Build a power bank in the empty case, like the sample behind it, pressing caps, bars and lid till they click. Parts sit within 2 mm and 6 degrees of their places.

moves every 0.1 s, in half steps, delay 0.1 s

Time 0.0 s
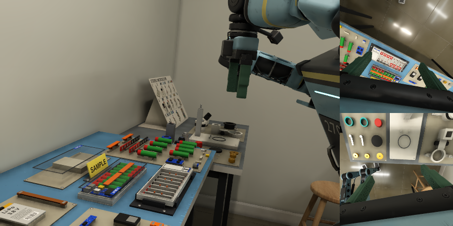C512 R580545608500600500497500600110e559504535 L544528438500600500502500400110e579487370

hold
B502498496
B508492484
B515484468
B522477454
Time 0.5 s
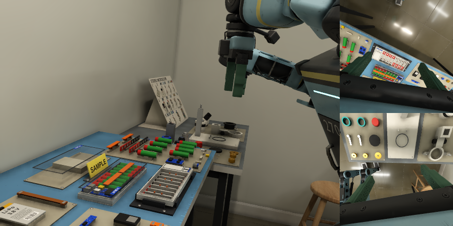C512 R583544612500600501500499600110e558504538 L541528443499600500499500400110e575487373

B527472444
B530468437
B531466433
B531467434
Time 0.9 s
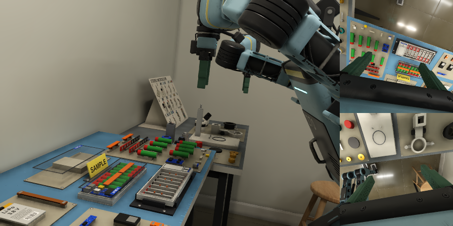C512 R596545637500600501518499598110e560504566 L525529478500600500482500402110e549487400

B529470440
B524474448
B518480460
B512487475
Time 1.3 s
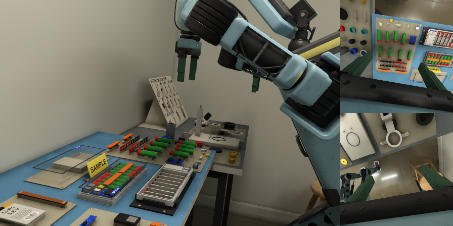C512 R614545659500600500535500594110e566504597 L516529515500600500464500407110e525487436

B505495490
hold
hold
hold
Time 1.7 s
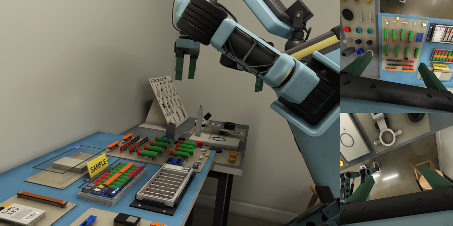C512 R618545662500600500538500593110e569504604 L516528521500600500462500408110e520487446

hold
hold
hold
hold
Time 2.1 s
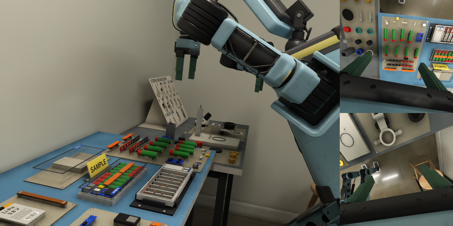C512 R618545662500600500538500593110e569504604 L516528521500600500462500408110e520487445

L487514500500486500500
L471530500500470500460
L452550500500450500460
L436566500500432500460
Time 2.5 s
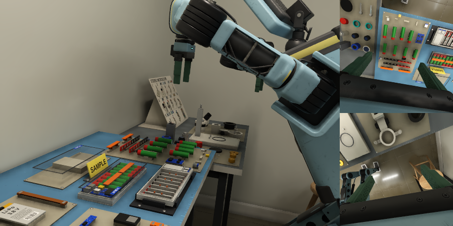C512 R618545662500600500538500593110e569504604 L512533521500600500477500403102e520488445

L428576500500422500460e488528503
L425582499500418500460e490524507
L428586500501416502460
L432588500501418502465
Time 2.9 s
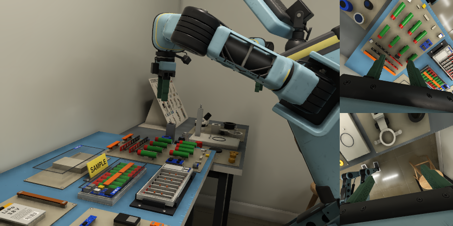C512 R618545662500600501538499593110e569504604 L496550521500600500536500407044e517494447

L443586500500422500500
L455584498500428500500
L470578501501438502500
L478570501501446502500
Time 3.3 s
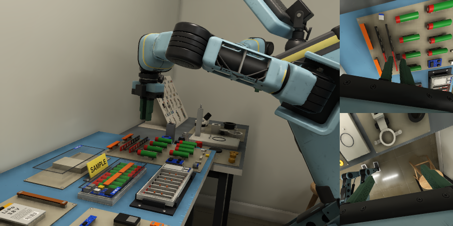C512 R618545662500600501538499593110e569504604 L484569520500600499581499442016e514503450

L487560500501454502500e495520509
L494548501503462501500e497514503
L498534501502476499500
L500524500500488500500
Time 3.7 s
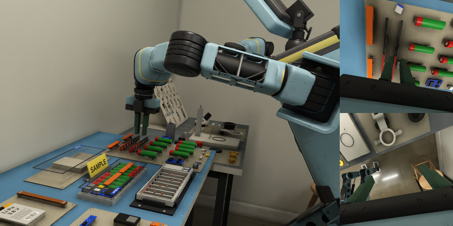C512 R618545662500600501538499593110e569504604 L482582520500600500596500471016e513508452

L500514500500494500500
L500508500
L500502500
hold
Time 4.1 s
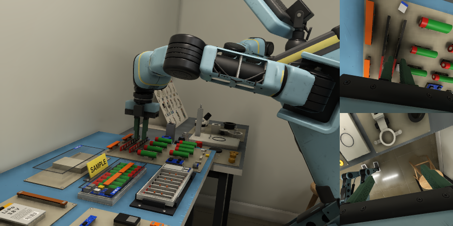C512 R618545662500600501538499593110e569504604 L481584520500600500597500475016e512510453

hold
hold
L497500499498500495500
L495500498497500488500
L495502498497500484500
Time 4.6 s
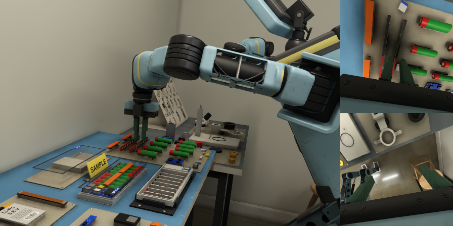C512 R618545662500600501538499593110e569504604 L481584520503600499597497475016e512511453

L497502497497500484500
L497502499497500488500
L498502501498500492500
L500502500499500494500
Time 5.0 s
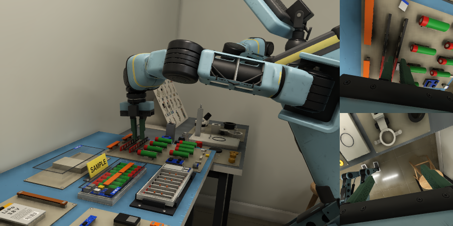C512 R618545662500600501538499593110e569504604 L480585520513599497596486475016e512513457

hold
hold
L503504501502500508500
L503508501504500518500
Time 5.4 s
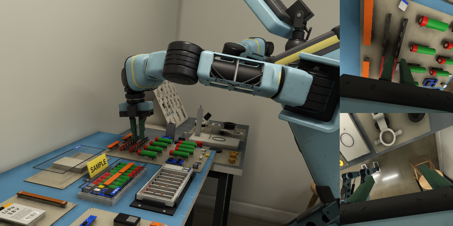C512 R618545662500600501538499593110e569504604 L480585520515599497596485475016e512514458

L503508501504500523500
L503508501504500518500
L503510501502500510500
L500510500
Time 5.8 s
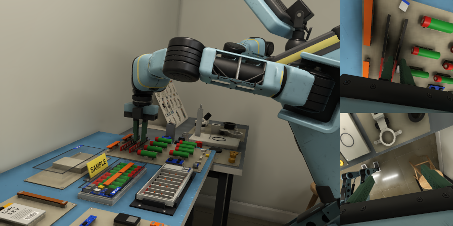C512 R618545662500600500538500593110e569504604 L481587520501600500597499475016e512512453

L500506500
L500504500
hold
hold
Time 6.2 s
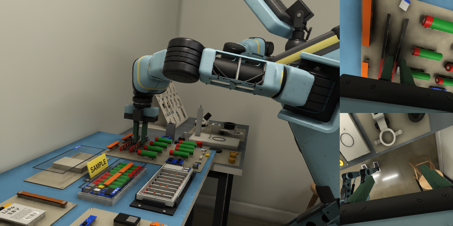C512 R618545662500600501538500593110e569504604 L481588520500600500597500475016e512512453

L500500500500500500484
hold
hold
hold
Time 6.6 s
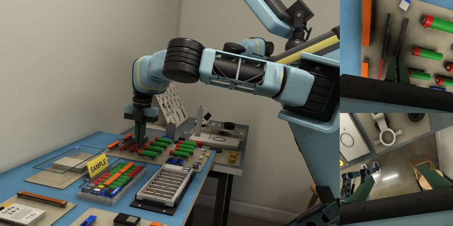C512 R618545662500600501538500593110e569504604 L481588520500600500597500475004e512513453

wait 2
L500482500
L503466492
L508452464e508468459
L512450431e514460430
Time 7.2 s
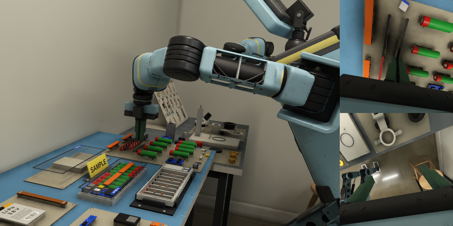C512 R618545662500600500538500593110e569504604 L481585519500600500597500475004e512511452

L518462406e518476406
L523482391e526488394
L523492386e532498393
L523498386e539506394
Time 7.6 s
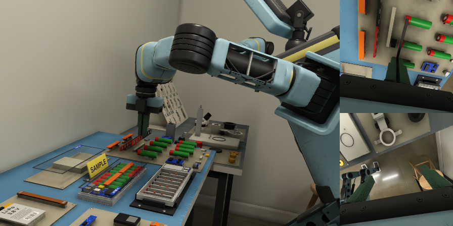C512 R618545662500600500538500593110e569504604 L485577500500600500597500475004e517505432

L523500386
L523500386
L523500386498500501500
L524500388
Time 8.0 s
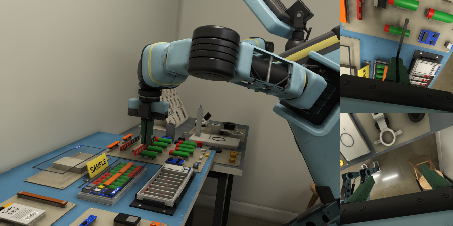C512 R618545662500600500538500593110e569504604 L491576475500600500597500475004e527508409

L522500395
L519502403
L516504416
L514508430
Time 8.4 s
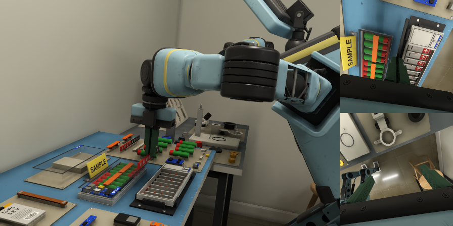C512 R618545662500600500538500593110e569504604 L496577452499600500597501475004e542516391

L510518449
L507526466
L503526483
L500520496
